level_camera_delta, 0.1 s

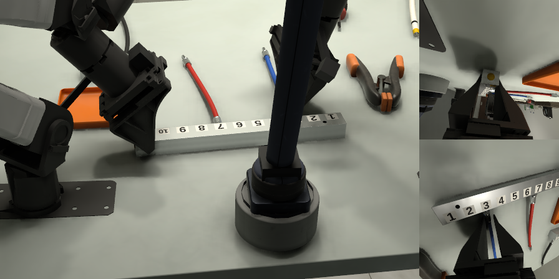R 114 556 868, -33 94 -4, -93 -33 -15, 18. L -94 561 798, 62 78 9, -14 0 99, 30. Camera 578, 0 58 82, 100 1 0

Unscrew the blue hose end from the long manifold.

R497501500506500455500 L500500500500500500490
